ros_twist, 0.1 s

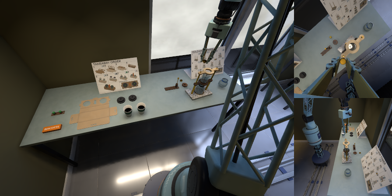R 720 -420 391, 1 0 -100, -74 -67 -1, 27. Base. Camera 55 191 848, 64 -16 -75, -24 -97 0

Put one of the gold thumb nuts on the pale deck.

twist: {linear: {x: -0.004, y: -0.001, z: -0.011}, angular: {x: 0.00, y: 0.00, z: 0.00}}
gripper: {position: 0.000}
cmd_vel: {linear: {x: 0.000, y: 0.000}, angular: {z: 0.00}}
